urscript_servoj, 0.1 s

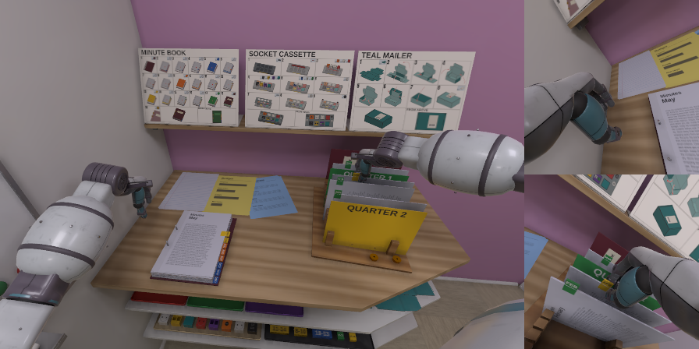R joints 52 87 -56 98 42 -53 69, 628 -710 217, 12 -9 -99, 78 -61 15, 0, tips 22 48 152, 35 66 154, 10 66 154. L joints 60 14 -37 72 25 -69 19, 896 64 157, 6 -2 -100, -98 20 -6, 52, tips 21 -22 153, 30 -94 154, 6 -94 154. Torso joints 556. Base. Head -26 34. Camera 125 -39 735, 75 -36 -56, -44 -90 0
servoj([0.9136, 1.5102, -0.9743, 1.7168, 0.7414, -0.9171, 1.2045]) # right
rq_move(255) # right
set_thumb([0.022, 0.048, 0.152]) # right
set_index([0.035, 0.066, 0.154]) # right
set_middle([0.010, 0.066, 0.154]) # right
servoj([1.0394, 0.2475, -0.6432, 1.2581, 0.4388, -1.2030, 0.3362]) # left
rq_move(144) # left
set_thumb([0.021, -0.022, 0.153]) # left
set_index([0.030, -0.094, 0.154]) # left
set_middle([0.006, -0.094, 0.154]) # left
set_torso([0.556])
set_base([0.000, 0.000, 0.0000])
set_head([-0.4525, 0.5925])

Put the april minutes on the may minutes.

servoj([0.9242, 1.5012, -0.9652, 1.7242, 0.7439, -0.9417, 1.1985]) # right
set_thumb([0.025, 0.074, 0.142]) # right
set_index([0.031, 0.053, 0.149]) # right
set_middle([0.008, 0.053, 0.148]) # right
servoj([1.0385, 0.2483, -0.6427, 1.2585, 0.4396, -1.2026, 0.3358]) # left
set_base([0.000, 0.000, -0.0001])
